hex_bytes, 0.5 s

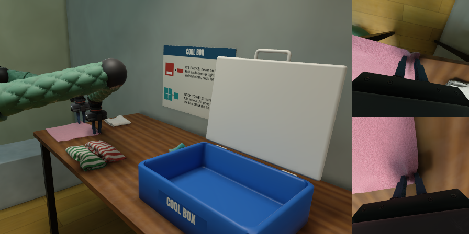R -442 510 1449, 0 100 0, 77 0 64, 22. L -597 510 1640, 0 100 0, 77 0 64, 22. Camera 525, 1 27 96, 100 -3 0

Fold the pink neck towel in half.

7F67BA7F3800800800E9C8097BE80B7F380D819E9A
